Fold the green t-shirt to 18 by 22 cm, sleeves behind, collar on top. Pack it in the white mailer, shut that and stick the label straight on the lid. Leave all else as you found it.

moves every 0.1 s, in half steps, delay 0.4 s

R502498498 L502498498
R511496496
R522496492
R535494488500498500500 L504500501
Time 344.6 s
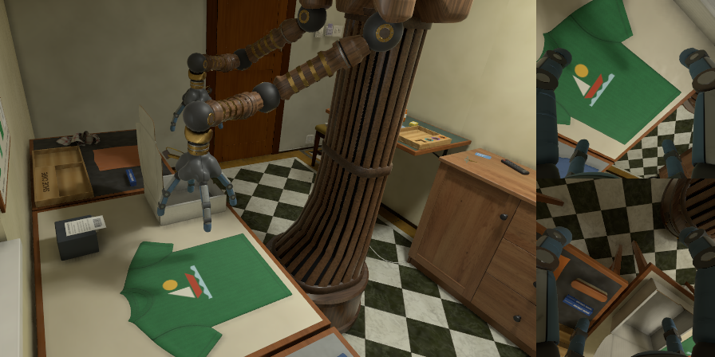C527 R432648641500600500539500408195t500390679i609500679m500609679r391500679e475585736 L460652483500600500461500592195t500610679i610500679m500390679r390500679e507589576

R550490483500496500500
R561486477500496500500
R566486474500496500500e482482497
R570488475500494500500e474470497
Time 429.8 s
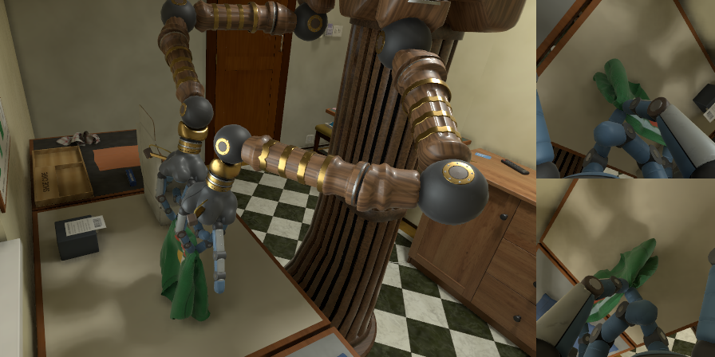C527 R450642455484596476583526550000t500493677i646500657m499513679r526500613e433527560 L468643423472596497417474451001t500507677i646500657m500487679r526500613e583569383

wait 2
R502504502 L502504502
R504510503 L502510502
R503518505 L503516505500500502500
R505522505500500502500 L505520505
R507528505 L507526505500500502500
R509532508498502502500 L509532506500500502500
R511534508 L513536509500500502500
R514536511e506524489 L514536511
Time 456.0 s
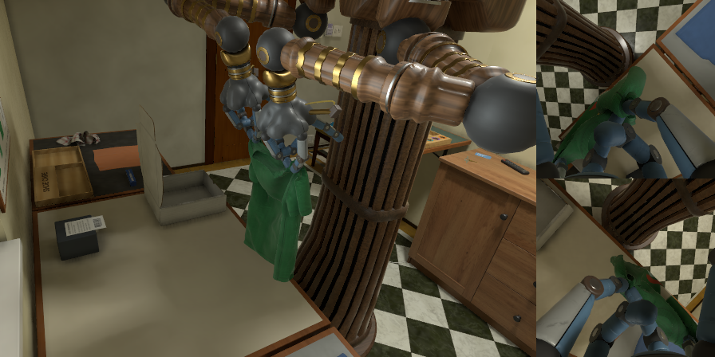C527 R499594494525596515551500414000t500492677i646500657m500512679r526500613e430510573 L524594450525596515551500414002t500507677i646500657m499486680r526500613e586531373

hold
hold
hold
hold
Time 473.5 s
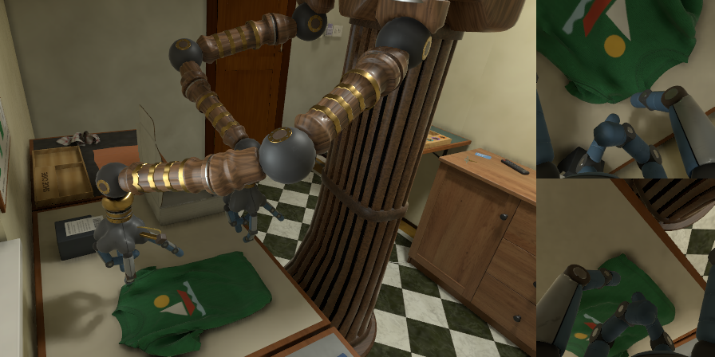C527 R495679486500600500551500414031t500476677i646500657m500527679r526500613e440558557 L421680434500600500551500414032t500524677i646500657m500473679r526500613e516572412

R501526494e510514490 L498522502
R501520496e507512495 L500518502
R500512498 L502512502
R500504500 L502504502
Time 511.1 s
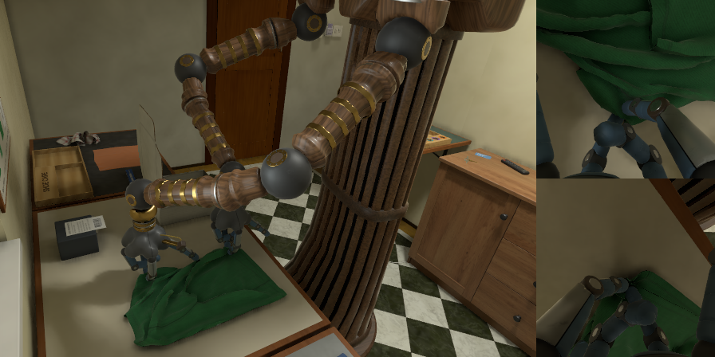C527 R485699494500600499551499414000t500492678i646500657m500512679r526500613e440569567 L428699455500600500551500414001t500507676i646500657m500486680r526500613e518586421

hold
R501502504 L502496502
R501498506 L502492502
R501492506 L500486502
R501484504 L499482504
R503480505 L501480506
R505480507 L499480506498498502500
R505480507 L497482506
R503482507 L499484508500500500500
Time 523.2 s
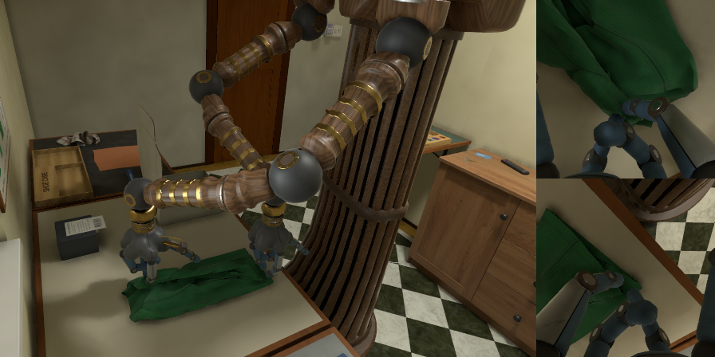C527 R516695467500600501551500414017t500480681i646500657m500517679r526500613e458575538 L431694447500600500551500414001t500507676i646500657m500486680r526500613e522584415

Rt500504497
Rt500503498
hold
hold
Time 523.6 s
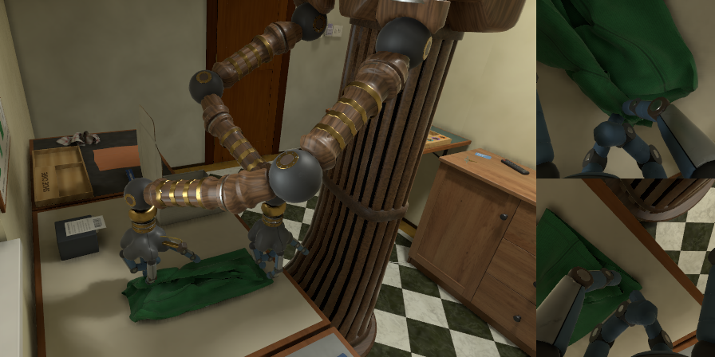C527 R516695467500600501551500414024t500478679i646500657m500522679r526500613e458575538 L431694447500600500551500414001t500507676i646500657m500486680r526500613e522584415

Lt500510503m500494501
hold
Lt500510502
Lt500511502m500494500
Lt500507500m500494500
Lt500503499m500496500
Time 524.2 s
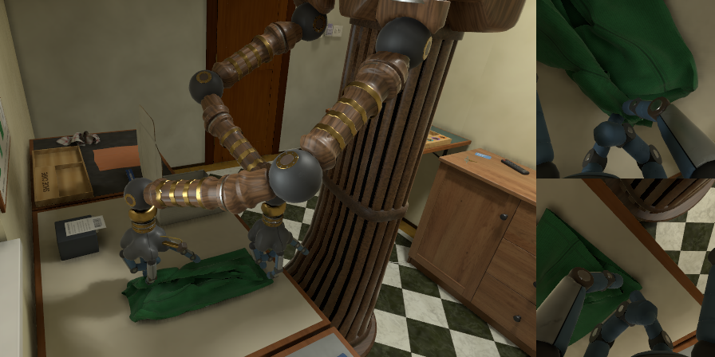C527 R516695467500600501551500414022t500481677i646500657m500523679r526500613e458575538 L431694447500600500551500414005t500510677i646500657m500485679r526500613e522584415

Lt500498497m500499499
Lt500496497
Lt500498498
hold
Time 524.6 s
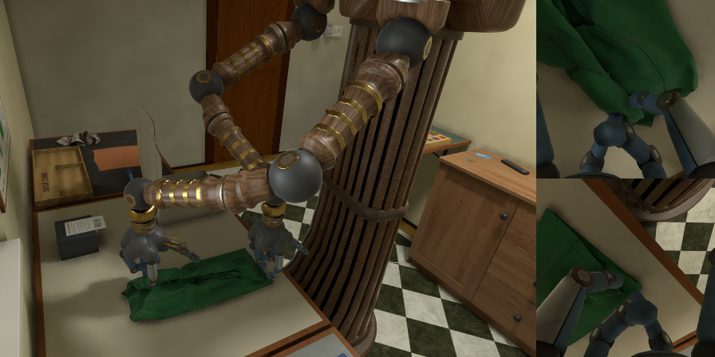C527 R516695467500600501551500414022t500481677i646500657m500523679r526500613e458575538 L431694447500600500551500414025t500522679i646500657m500478680r526500613e522584415

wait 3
Lt500500501
R502494502 L502496502
R502484502 L502488502
R500474502 L502478502
R499464504e488478500 L502470500
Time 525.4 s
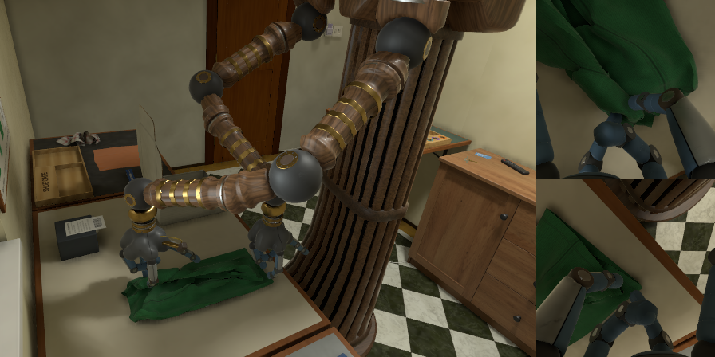C527 R516695467500600501551500414022t500481677i646500657m500523679r526500613e458575538 L431694447500600500551500414021t500519676i646500657m500478679r526500613e522584415

R499456504e484472499 L502462500502500500500
R501450504500498500500e484472501 L504456499
R497448507e480472506 L507456497500500500500
R491452513e479474512 L505456493
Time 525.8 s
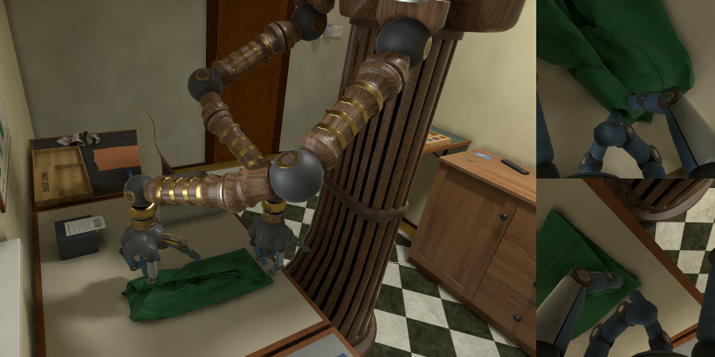C527 R516689467500600500551500414022t500481677i646500657m500523679r526500613e456572538 L431690447500600500551500414021t500519677i646500657m500478679r526500613e523583413

R482456519e476474518 L508460489
R473458525e470472529 L513460484
R465460532e467472536 L517462477
R461462535500500500500e466470540 L518464471
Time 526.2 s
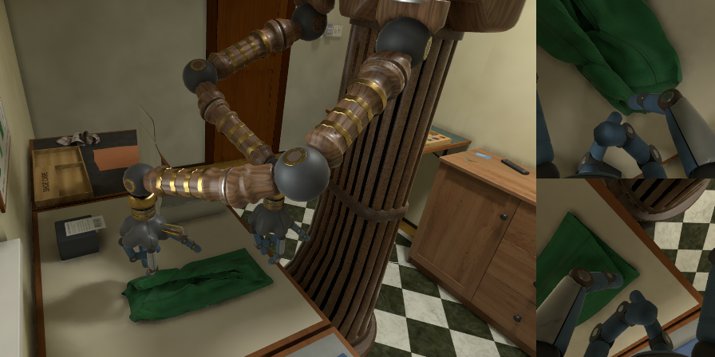C527 R515679468500600500551500414022t500481677i646500657m500523679r526500613e452566539 L432680445500600500551500414021t500519677i646500657m500478679r526500613e525579409

R456464536e465470544 L520466469
R454466536e467470545 L520464467
R454470536 L521466465
R457472533 L521468465
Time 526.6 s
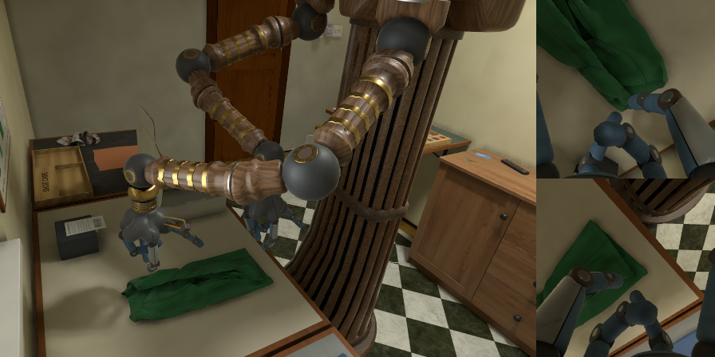C527 R508670474500600500551500414022t500481677i646500657m500523679r526500613e445559547 L435672440500600500551500414021t500519677i646500657m500478679r526500613e529575403

R458474531 L520470467e518480479
R458474529 L519470467
R456474526 L517472467
R454476526e483472537 L519474467
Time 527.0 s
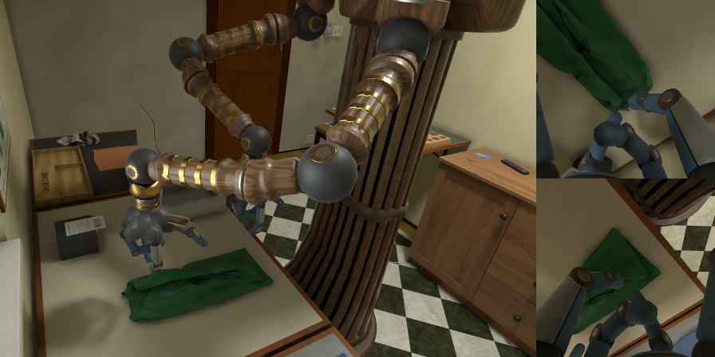C527 R497663481500600500551500414022t500481677i646500657m500523679r526500613e438553557 L439665432500600500551501414021t500519677i646500657m500478679r526500613e536572397

R452478526e482470539 L519474465
R450480525e484474540 L517474465
R453484524 L517478467
R459486521 L515482472
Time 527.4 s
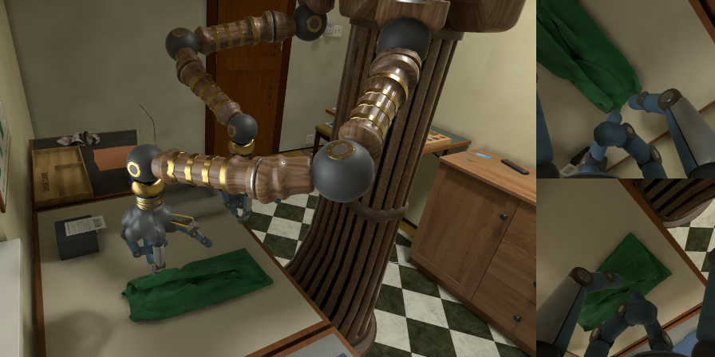C527 R487658487500600500551500414022t500481677i646500657m500523679r526500613e433547567 L443659424500600501551501414021t500519677i646500657m500478679r526500613e541568392

R468490516 L512486478
R477492512 L509488483
R486494508 L506492491
hold
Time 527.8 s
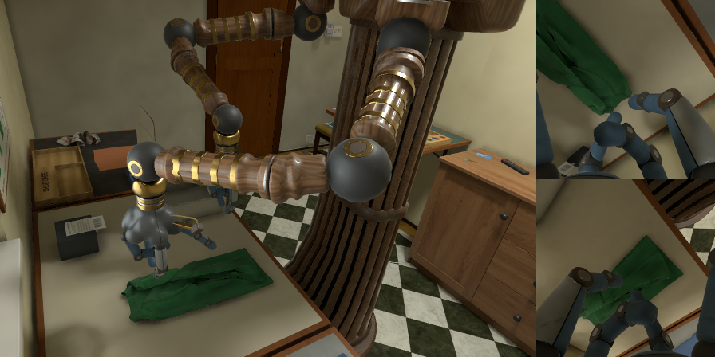C527 R477654492500600500551500414022t500481677i646500657m500523679r526500613e430542575 L446655416500600501551501414021t500519677i646500657m500478679r526500613e546565389

hold
R502500502
hold
R498500502 L502498502500502500500
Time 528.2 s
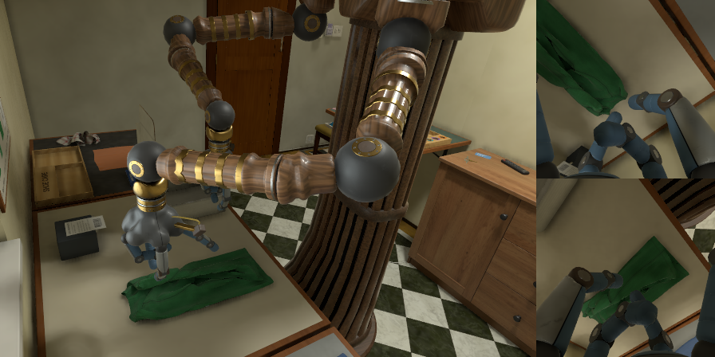C527 R473653493500600500551500414022t500481677i646500657m500523679r526500613e430541578 L448654414500600501551501414021t500519677i646500657m500478679r526500613e548564388

R490500498500496502500 L502500500500504502500
R483502495498490502500 L502502498500508502500
R477506492498486500500 L503504496500514500500
R469508490498484500500e501496496 L503506496500518500500
R464508485498480500500e501496492 L501508496502520502500
R459510482498476500500e501500492 L501510494502522502500
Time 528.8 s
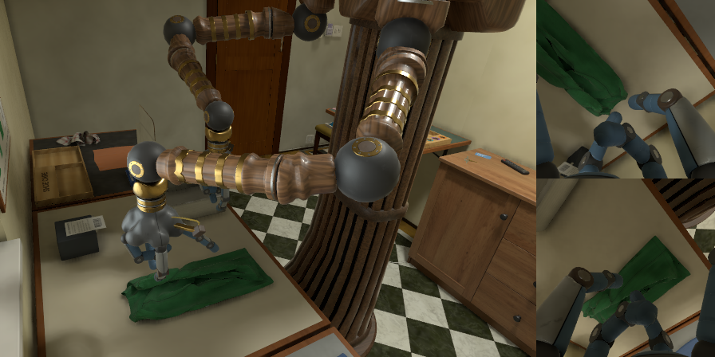C527 R472653492499600500553500415022t500481677i646500657m500523679r526500613e430541578 L448654413499600500549501413021t500519677i646500657m500478679r526500613e548565388

R455512479496474499500e501502494 L501512494502526502500
R453514479496472501500 L501512496502528502500
R455514479496472501500 L501512496500528502500e494496501
R457514478496472499500 L501512496500528502500e494496501
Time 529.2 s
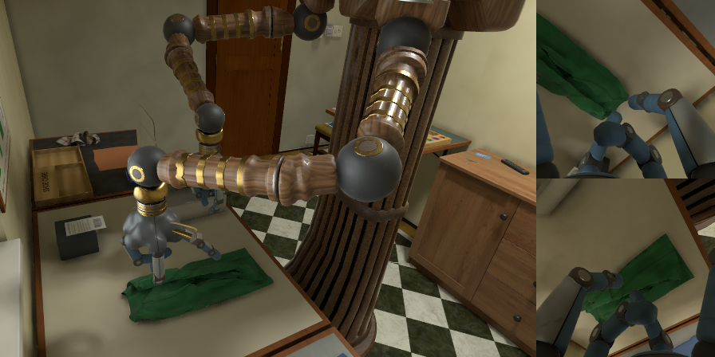C527 R464656489500600499565499424022t500481677i646500657m500523679r526500613e430540577 L448656412499600502536502407021t500519677i646500657m500478679r526500613e549564388

R457512478498472500500 L498512498501528504500e493500503
R459514478496472501500 L498514498502528502500
R459514478496472501500 L498514498502528502500
R461516480496472501500 L498514500502528502500
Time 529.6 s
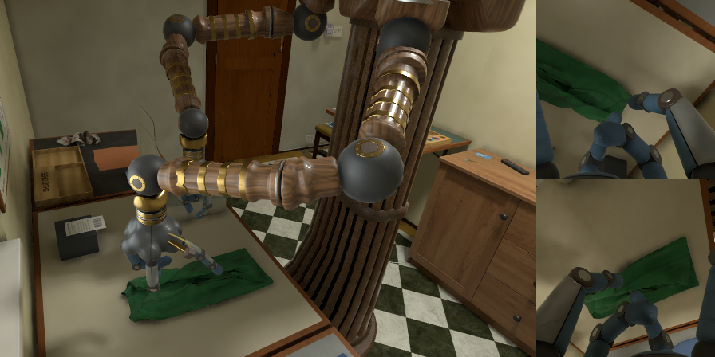C527 R454659483501600497580497439022t500481677i646500657m500523679r526500613e430541575 L448659410498600502515503401021t500519677i646500657m500478679r526500613e549564387

R463516481496472501500 L498514500502528502500
R467516481496472501500e506514477 L498514502500528502500
R467514481496472501500 L498514500499528504500
R467514481498474502500 L498514500501528504500
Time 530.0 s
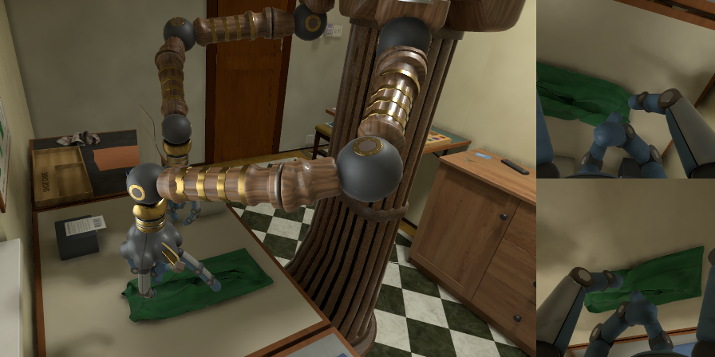C527 R444663478502600495591496459022t500481677i646500657m500523679r526500613e431544573 L447663409497600505493504400021t500519677i646500657m500478679r526500613e548564388

R469516480496474501500 L496514501501526504500
R473518481495472503500 L495516505499526504500e484502509
R471518480495472503500 L495516505499528504500e484502509
R472516478495472503500 L493516507499528504500e484504509
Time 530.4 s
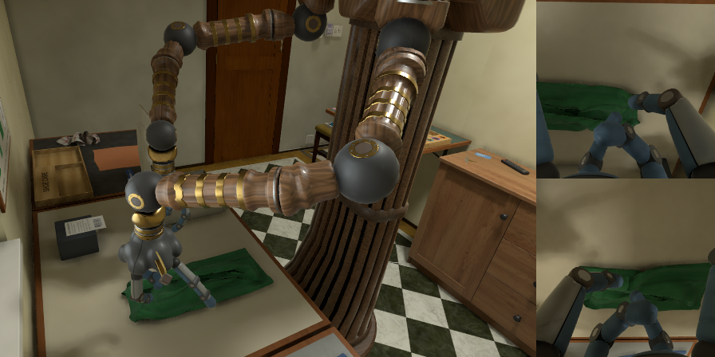C527 R437667473504600494598495479022t500481677i646500657m500523679r526500613e433546569 L446667408496600506471505404021t500519677i646500657m500478679r526500613e548566388

R475518479496472501500 L495518507499528504500
R476516477495472503500 L492518509501528504500
R475518479495474503500 L492518509501528504500
R479520480496474501500 L492518511499528504500
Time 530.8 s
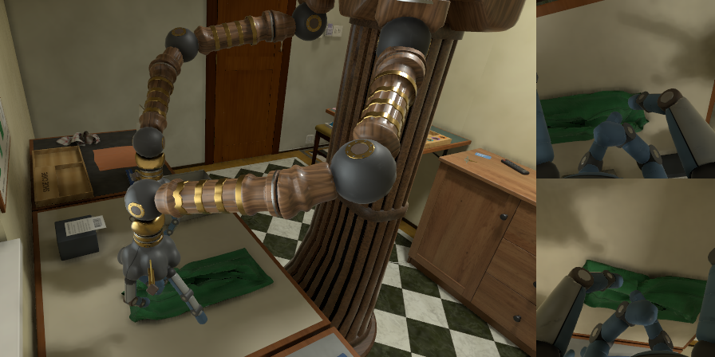C527 R430671468504600492600496501022t500481677i646500657m500523679r526500613e435551565 L445671409495600508451504413021t500519677i646500657m500478679r526500613e546566389

R480518478495472503500 L491518513499526504500
R481518480495474503500e521522463 L490518512501526504500
R485516481495476503500 L492516511501524504500
R487514483495478503500 L492514511499522504500
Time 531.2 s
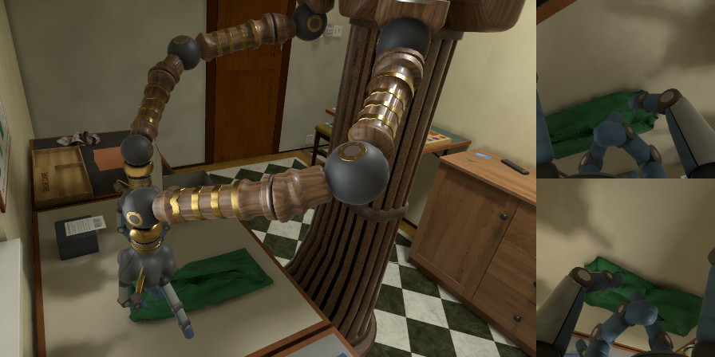C527 R424675462505599490597497522022t500481677i646500657m500523679r526500613e438557560 L442675410494599509433503426021t500519677i646500657m500478679r526500613e544568391

R492512486498482502500 L494512511499518504500
R494508491498486502500 L496508509500514502500
R495506495498490502500 L497506507500510502500
R496502497498494502500 L499502506500506502500
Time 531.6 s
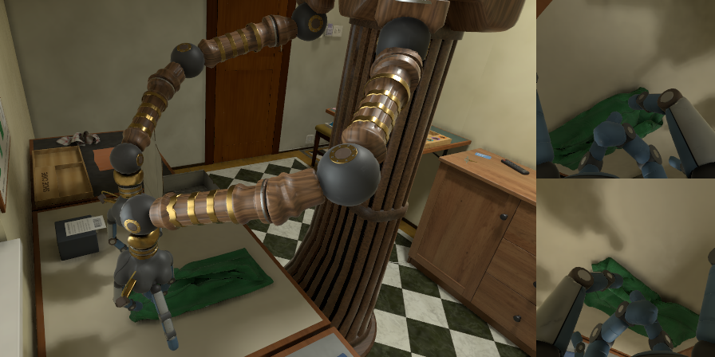C527 R420680457506599489591499542022t500481677i646500657m500523679r526500613e442561554 L440680412493599511420501440021t500519677i646500657m500478679r526500613e541570393

R500500500 L501500504
L502498502
hold
hold
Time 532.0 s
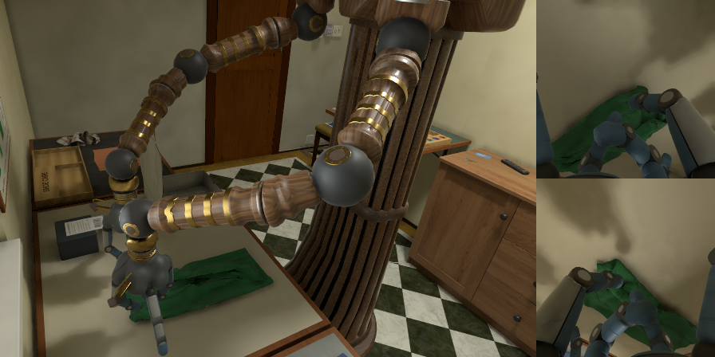C527 R418682455507599488586500550022t500481677i646500657m500523679r526500613e444563551 L439682414493599512414500449021t500519677i646500657m500478679r526500613e540572394

hold
hold
R503494505
hold
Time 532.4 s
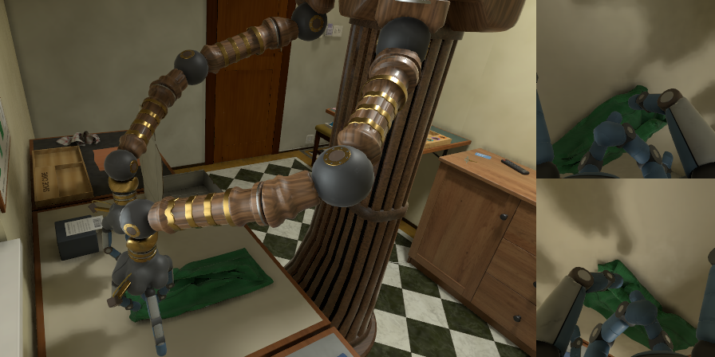C527 R418682454507599488586500551022t500481677i646500657m500523679r526500613e444563551 L439682414492599512414500449021t500519677i646500657m500478679r526500613e540572394

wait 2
R502498502t500492500m500506500
hold
Rm500506500
Rt500498500
Rm500502500
